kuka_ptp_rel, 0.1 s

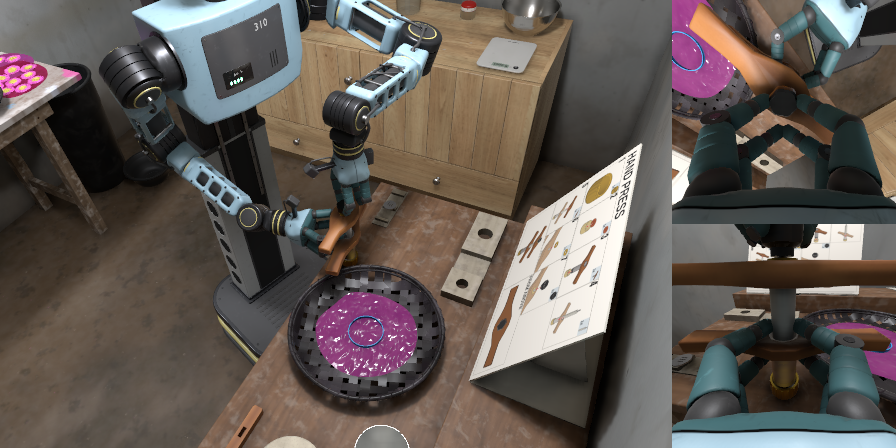R joints -34 -9 -12 105 117 -26 -44, 411 -30 887, 88 48 0, 48 -88 0, 16, tips 18 -17 130, 19 15 129, -19 20 130, -19 -20 130. L joints 74 16 -80 96 76 -96 55, 423 -11 984, -1 -2 -100, -92 39 0, 23, tips 19 19 130, 19 -20 130, -19 -6 126, -19 4 126. Torso joints 757. Base. Camera 1025 -522 1745, -55 42 -72, 67 74 -8

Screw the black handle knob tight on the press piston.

R: GRIP(1.1)
L: PTP_REL {A1 0.61, A2 -1.14, A3 -0.53, A4 -1.71, A5 0.45, A6 0.06, A7 -12.07}
L: GRIP(8.1)
L: SET_thumb({thumb_x 0.0, thumb_y 1.0, thumb_z 1.0})
L: SET_index({index_x 0.0, index_y -1.5, index_z 2.0})
L: SET_middle({middle_x 0.0, middle_y -1.5, middle_z 1.5})
L: SET_ring({ring_x 0.0, ring_y 1.5, ring_z 1.5})
